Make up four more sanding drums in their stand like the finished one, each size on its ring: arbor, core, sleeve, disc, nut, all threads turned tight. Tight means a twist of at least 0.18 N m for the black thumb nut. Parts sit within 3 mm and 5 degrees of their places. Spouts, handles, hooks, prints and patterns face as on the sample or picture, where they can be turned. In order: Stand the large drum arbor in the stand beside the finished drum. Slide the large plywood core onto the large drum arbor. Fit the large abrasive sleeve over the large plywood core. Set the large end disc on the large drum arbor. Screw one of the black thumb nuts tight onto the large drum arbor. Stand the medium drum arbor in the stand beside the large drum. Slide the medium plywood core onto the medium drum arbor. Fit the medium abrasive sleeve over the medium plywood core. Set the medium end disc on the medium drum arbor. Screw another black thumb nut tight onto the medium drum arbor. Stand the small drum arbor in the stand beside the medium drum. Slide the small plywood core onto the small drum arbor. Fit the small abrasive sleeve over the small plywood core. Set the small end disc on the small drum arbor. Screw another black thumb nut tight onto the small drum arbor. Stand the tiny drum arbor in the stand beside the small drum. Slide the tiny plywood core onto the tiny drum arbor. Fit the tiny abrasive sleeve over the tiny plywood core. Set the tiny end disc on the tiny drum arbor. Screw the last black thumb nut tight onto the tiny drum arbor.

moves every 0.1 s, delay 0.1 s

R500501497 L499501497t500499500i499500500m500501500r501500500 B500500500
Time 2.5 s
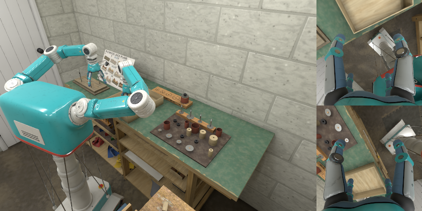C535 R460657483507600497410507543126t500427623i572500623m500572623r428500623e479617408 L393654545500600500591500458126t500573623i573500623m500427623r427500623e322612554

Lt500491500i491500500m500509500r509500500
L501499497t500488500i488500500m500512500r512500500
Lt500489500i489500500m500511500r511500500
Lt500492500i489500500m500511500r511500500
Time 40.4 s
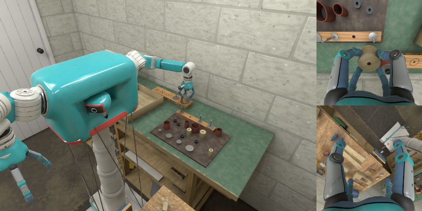C535 R407611325495600493568509573126t500427623i572500623m500572623r428500623e335573326 L547683538500600500400500494044t500528623i529500623m500471623r472500623e478630568

L483496549
L484496550
L485499550
L485502548
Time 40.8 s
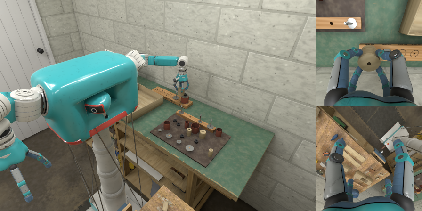C535 R407611325495600493568509573126t500427623i572500623m500572623r428500623e335573326 L539681564500600500400500494044t500528623i529500623m500471623r472500623e465627571

L487506543e502503499
L490509535e508509497
L494512521
L497513509
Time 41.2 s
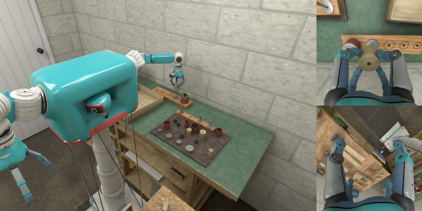C535 R407611325495600493568509573126t500427623i572500623m500572623r428500623e335573326 L534683583500600500400500494044t500528623i529500623m500471623r472500623e460627571

L499509501
L499505498
L498503498
hold
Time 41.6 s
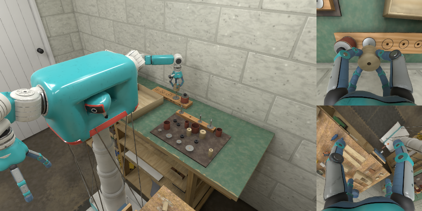C535 R407611325495600493568509573126t500427623i572500623m500572623r428500623e335573326 L533687586499600500400499494044t500528623i529500623m500471623r472500623e460628570

L499501498
hold
hold
hold
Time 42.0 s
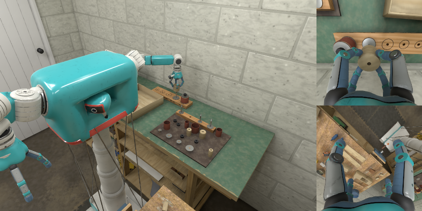C535 R407611325495600493568509573126t500427623i572500623m500572623r428500623e335573326 L533688586499600500400499494044t500528623i529500623m500471623r472500623e460629570

hold
hold
hold
L499500497
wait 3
L499501498
hold
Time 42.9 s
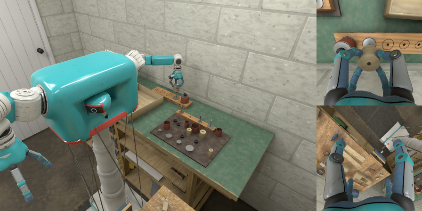C535 R407611325495600493568509573126t500427623i572500623m500572623r428500623e335573326 L534688586499600500400499494044t500528623i529500623m500471623r472500623e460629570

L499502498
L499502498
L499503499
L499504499
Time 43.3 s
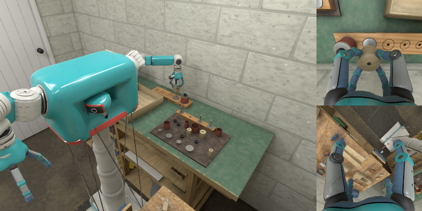C535 R407611325495600493568509573126t500427623i572500623m500572623r428500623e335573326 L534689586499600500400499494044t500528623i529500623m500471623r472500623e460629570

L498503498
L498502498
L499501498
hold
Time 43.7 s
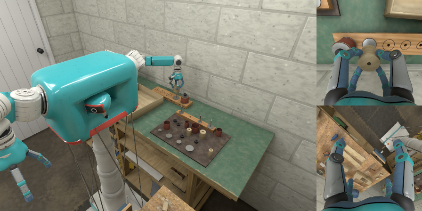C535 R407611325495600493568509573126t500427623i572500623m500572623r428500623e335573326 L534690586499600500400499494044t500528623i529500623m500471623r472500623e460630570

hold
L499510498
L498521498
L498527498
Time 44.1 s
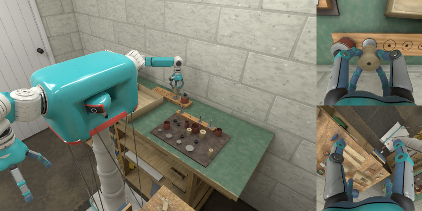C535 R407611325495600493568509573126t500427623i572500623m500572623r428500623e335573326 L534693586499600500400499494044t500528623i529500623m500471623r472500623e461631570

L499528498
L499522498
L498514498
L499507498
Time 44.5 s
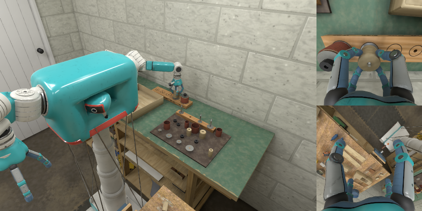C535 R407611325495600493568509573126t500427623i572500623m500572623r428500623e335573326 L534704586499600500400499494044t500528623i529500623m500471623r472500623e462636567

L499503498
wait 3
Lt500494498i492501498m500508498r508501498
Lt500500499i499500500m500501500r501500500
Lt500502500i501500500m500499500r499500500
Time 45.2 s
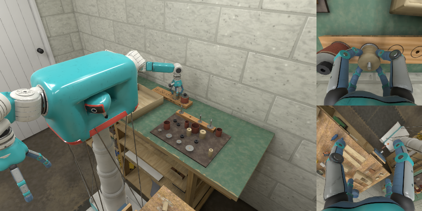C535 R407611325495600493568509573126t500427623i572500623m500572623r428500623e335573326 L534705586499600500400499494044t500529623i529500623m500471623r471500623e462637567

L498498498t500503500i503500500m500497500r497500500
L498487498t500503500i504500500m500496500r497500500
L499477496t500507500i508500500m500492500r492500500
L502473483t500509500i509500500m500491500r491500500
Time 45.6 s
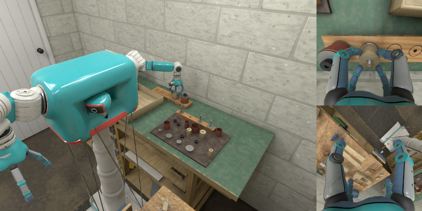C535 R407611325495600493568509573126t500427623i572500623m500572623r428500623e335573326 L534701586499600500400499494051t500532623i532500623m500467623r468500623e462635567

L506474469t500508500r492500500
L510481457i505500500
L512489450
L512495446
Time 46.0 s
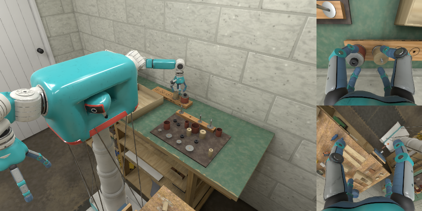C535 R407611325495600493568509573126t500427623i572500623m500572623r428500623e335573326 L537692571500600500400500494068t500541623i540500623m500460623r460500623e462633569

L512498446m500499500
L512499447
L511499446
L512499446
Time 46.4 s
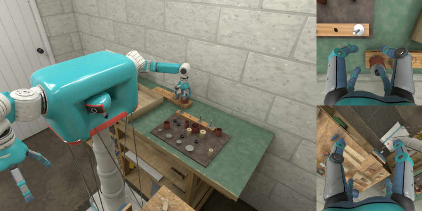C535 R407611325495600493568509573126t500427623i572500623m500572623r428500623e335573326 L543691548500600500400500494069t500541623i541500623m500459623r459500623e470637566

L512500447
L512500447
L512500446
L512501446e538507481
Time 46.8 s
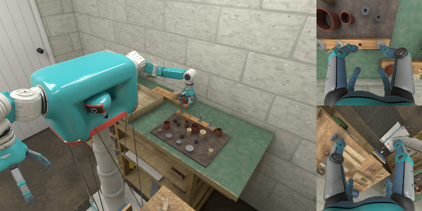C535 R407611325495600493568509573126t500427623i572500623m500572623r428500623e335573326 L549690525500600500400500494069t500541623i541500623m500459623r459500623e484643560

L512502447e539501481
L512506448
L511511450
L509518457
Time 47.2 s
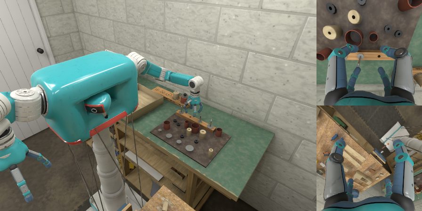C535 R407611325495600493568509573126t500427623i572500623m500572623r428500623e335573326 L555692502500600500400500494069t500541623i541500623m500459623r459500623e500645551

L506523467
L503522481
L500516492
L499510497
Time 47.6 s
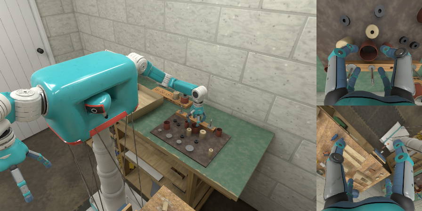C535 R407611325495600493568509573126t500427623i572500623m500572623r428500623e335573326 L558701491499600500400499494069t500541623i541500623m500459623r459500623e507652540

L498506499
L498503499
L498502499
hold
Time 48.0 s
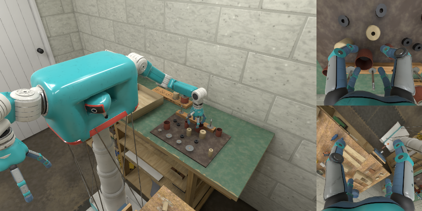C535 R407611325495600493568509573126t500427623i572500623m500572623r428500623e335573326 L558704490500600500400500494069t500541623i541500623m500459623r459500623e506653540

hold
hold
L499496499
L499492499
L500488499500497500500
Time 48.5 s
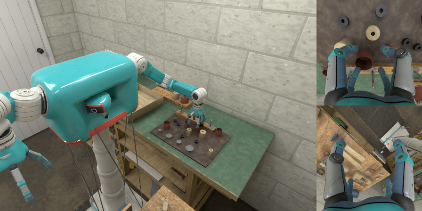C535 R407611325495600493568509573126t500427623i572500623m500572623r428500623e335573326 L558703491500600500400500494069t500541623i541500623m500459623r459500623e506653540

L501485499500493500500
L503486500500489500500
L506488501500486500500
L508493502500483500500
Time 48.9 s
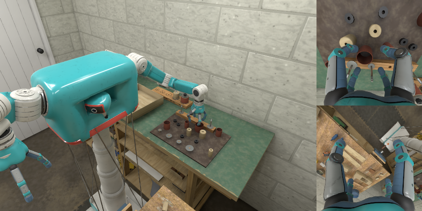C535 R407611325495600493568509573126t500427623i572500623m500572623r428500623e335573326 L559697491500600500401500485069t500541623i541500623m500459623r459500623e507652540

L509499503500482500500
L509505502500482500500
L507509502501482500500
L504511501501484500500
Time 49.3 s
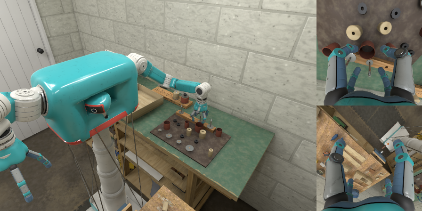C535 R407611325495600493568509573126t500427623i572500623m500572623r428500623e335573326 L564696492500600499409499459069t500541623i541500623m500459623r459500623e508653537

L502511500500487500500
L501510499500492500500
L499508499500496500500
L498506499
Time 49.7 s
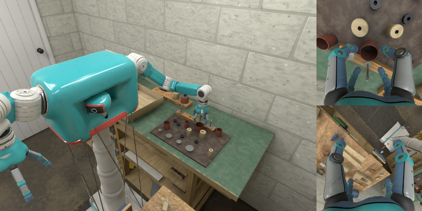C535 R407611325495600493568509573126t500427623i572500623m500572623r428500623e335573326 L566701493499600500419499442069t500541623i541500623m500459623r459500623e507656534

L498504499
L499503499
L499502499
L499502499
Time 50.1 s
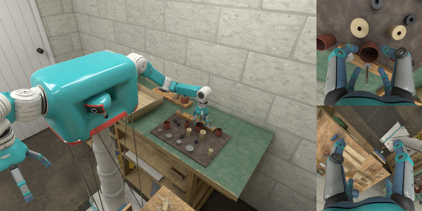C535 R407611325495600493568509573126t500427623i572500623m500572623r428500623e335573326 L565703493499600500419499441069t500541623i541500623m500459623r459500623e507657534

hold
L498501499
hold
hold
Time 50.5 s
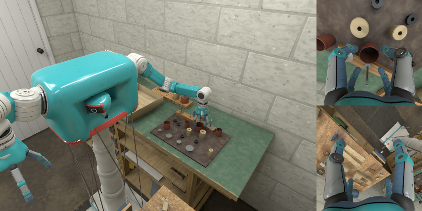C535 R407611325495600493568509573126t500427623i572500623m500572623r428500623e335573326 L566704493499600500419499441069t500541623i541500623m500459623r459500623e507657534

L499501499
hold
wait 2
L498507499
L498515499
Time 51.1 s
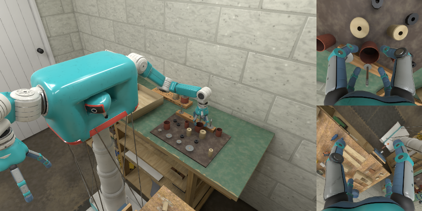C535 R407611325495600493568509573126t500427623i572500623m500572623r428500623e335573326 L566704493499600500419499441069t500541623i541500623m500459623r459500623e507657534

L498516499
L499512499
L499508499
L498505499
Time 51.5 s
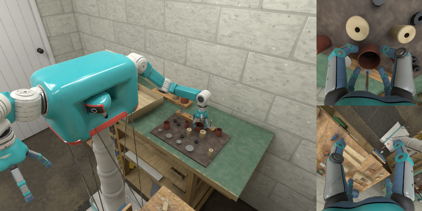C535 R407611325495600493568509573126t500427623i572500623m500572623r428500623e335573326 L566710493499600500419499441069t500541623i541500623m500459623r459500623e506659533

L498503499
hold
L499501499
hold
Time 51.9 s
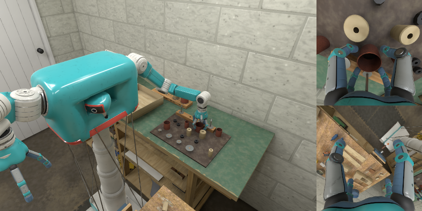C535 R407611325495600493568509573126t500427623i572500623m500572623r428500623e335573326 L565712493499600500419499441069t500541623i541500623m500459623r459500623e505659533

hold
hold
Lt500495500i495500500m500505500r505500500
hold
Lt500495500i495500500m500505500r505500500
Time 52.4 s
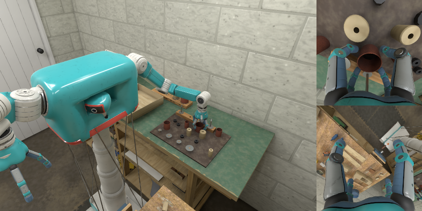C535 R407611325495600493568509573126t500427623i572500623m500572623r428500623e335573326 L566712493499600500419499441065t500539623i539500623m500461623r461500623e505659533

Lt500495500i495500500m500505500r505500500
Lt500495500i495500500m500505500r505500500
Lt500495500i495500500m500505500r505500500
Lt500495500i495500500m500505500r505500500
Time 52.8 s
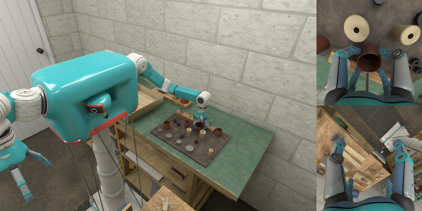C535 R407611325495600493568509573126t500427623i572500623m500572623r428500623e335573326 L566712493499600500419499441054t500534623i534500623m500466623r466500623e505659533

Lt500501500i495500500m500501500r501500500
Lt500496499i494500498m500506498r506500498
L498500499t500490497i486500495m500515495r515500495
Lt500484495i479500492m500522492r522500492
Li479500492m500522492r523500492
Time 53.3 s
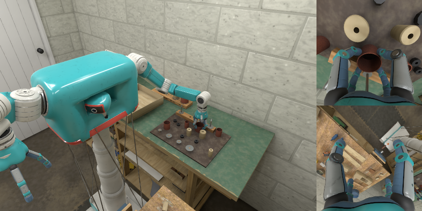C535 R407611325495600493568509573126t500427623i572500623m500572623r428500623e335573326 L566712493499600500419499441051t500532623i532500623m500468623r468500623e505659533

L498493499t500485495i479500492r522500492
L498481500500501500500
L496468503500503500500
L493458508500504500500
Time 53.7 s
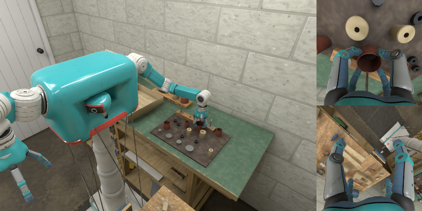C535 R407611325495600493568509573126t500427623i572500623m500572623r428500623e335573326 L565708493499600500419499441048t500530623i530500623m500469623r469500623e506658534

L488454516500505500500e504469532
L483458526500507500500e500453545
L480465534500508500500e490448549
L477474539500508500500e478460541
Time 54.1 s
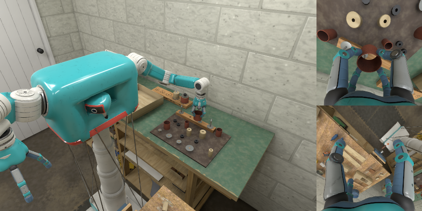C535 R407611325495600493568509573126t500427623i572500623m500572623r428500623e335573326 L561689501500600500414500448048t500530623i530500623m500469623r469500623e507645546

L476482542500508501500
L477489545500508501500
L478494548500509500500
L478496550501509500500
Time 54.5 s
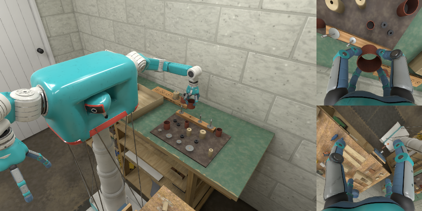C535 R407611325495600493568509573126t500427623i572500623m500572623r428500623e335573326 L552680520500600500409499459048t500530623i530500623m500469623r469500623e494632562

L479496550501509500500
L481495550500509500500e467494510
L483496550500509500500e471497506
L484496550501509500500e476495505
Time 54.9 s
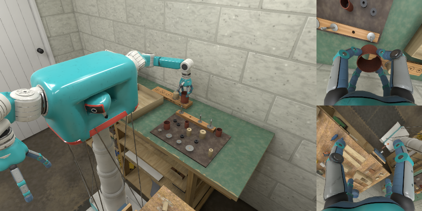C535 R407611325495600493568509573126t500427623i572500623m500572623r428500623e335573325 L544678540500600500404500471048t500530623i530500623m500469623r469500623e476627570

L485497550501509500500
L486499551500508500500
L488503551500507500500e495506498
L489509550501507500500e502512496
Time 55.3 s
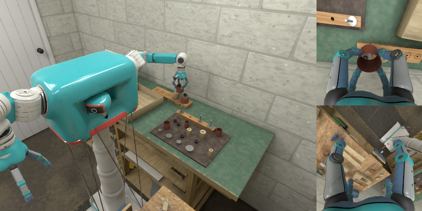C535 R407611325495600493568509573126t500427623i572500623m500572623r428500623e335573326 L537676566500600500401500485048t500530623i530500623m500469623r469500623e463624572

L492518541501506500500
L494526529501505500500
L496528515
L498522504
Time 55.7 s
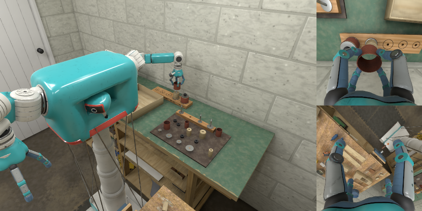C535 R407611325495600493568509573126t500427623i572500623m500572623r428500623e335573326 L534684584500600500400500493048t500530623i530500623m500469623r469500623e460627571

L499514499
L499508498
L499504498
L499503498
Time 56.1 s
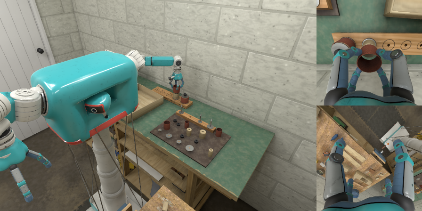C535 R407611325495600493568509573126t500427623i572500623m500572623r428500623e335573326 L534691586500600500400500494048t500530623i530500623m500469623r469500623e460630570

hold
hold
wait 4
L498501498
L498502497
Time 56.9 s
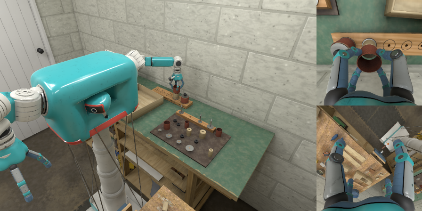C535 R407611325495600493568509573126t500427623i572500623m500572623r428500623e335573326 L534692586500600500400500494048t500530623i530500623m500469623r469500623e460630570

L498503497
L499504498
L499505499
L499505499
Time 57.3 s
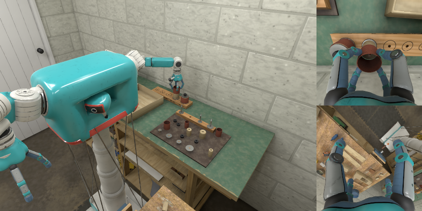C535 R407611325495600493568509573126t500427623i572500623m500572623r428500623e335573326 L534693586500600500400500494048t500530623i530500623m500469623r469500623e460631569

L498505498
L498505498
hold
hold
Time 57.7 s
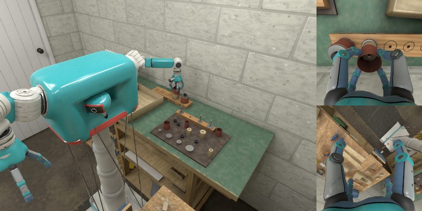C535 R407611325495600493568509573126t500427623i572500623m500572623r428500623e335573326 L534695586500600500400500494048t500530623i530500623m500469623r469500623e460632569

hold
L498510498
L498519498
L498525499
L499526499
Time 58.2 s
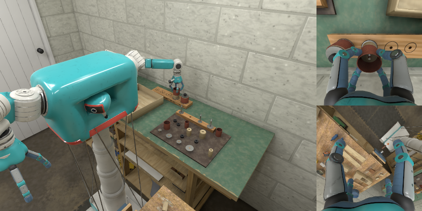C535 R407611325495600493568509573126t500427623i572500623m500572623r428500623e335573326 L534698586500600500400500494048t500530623i530500623m500469623r469500623e461633569

L498521498
L498514498
L498509499t500485494i480501493m499521493r521501492
L498506499
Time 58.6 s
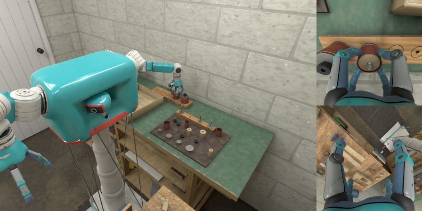C535 R407611325495600493568509573126t500427623i572500623m500572623r428500623e335573326 L534705586500600500400500494048t500530623i530500623m500469623r469500623e462637567

hold
hold
L498502498t500489496i484501495m499516495r516501495
L498500498t500496499i494500499m500506499r506500499
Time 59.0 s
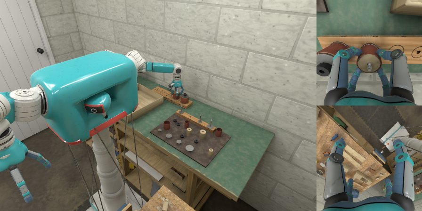C535 R407611325495600493568509573126t500427623i572500623m500572623r428500623e335573326 L534706586500600500400500494047t500530622i530500623m500469623r469500623e462637567

Lt500501500i501500500m500499500r499500500
L498499499t500502500i502500500m500498500r498500500
L498489498t500503500i503500500m500497500r497500500
L498478496t500504500i504500500m500497500r497500500
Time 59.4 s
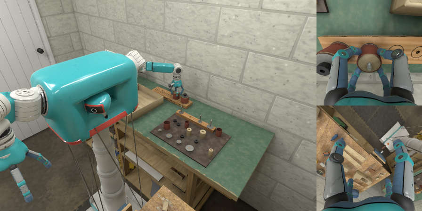C535 R407611325495600493568509573126t500427623i572500623m500572623r428500623e335573326 L534705586500600500400500494052t500533623i533500623m500467623r467500623e462637567

L499473486t500505500i505500500m500495500r495500500
L501473474
L502480461i503500500
L502487452
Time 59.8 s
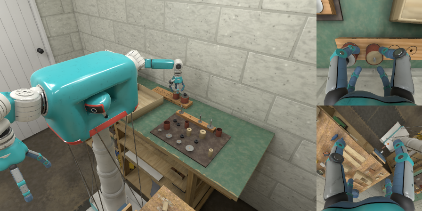C535 R407611325495600493568509573126t500427623i572500623m500572623r428500623e335573326 L534695580500600501400500494061t500537623i537500623m500463623r463500623e460633569

L502493448t500501500
L503497447
L503499447
L503500447
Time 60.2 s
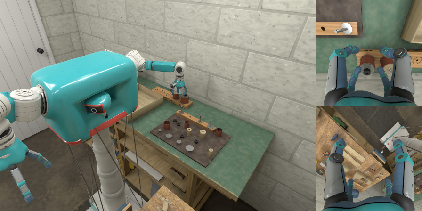C535 R407611325495600493568509573126t500427623i572500623m500572623r428500623e335573326 L536691556500600501400500494063t500538623i538500623m500462623r462500623e462635568

L503500447
L503500447
L502500447
L502500448
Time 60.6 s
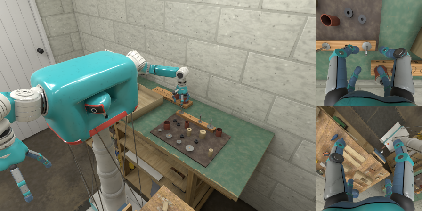C535 R407611325495600493568509573126t500427623i572500623m500572623r428500623e335573326 L538691533500600501400500494063t500538623i538500623m500462623r462500623e470641564

L503500447e535504490
L503500447e537502489
L503500448e538501487
L503500448e538501484
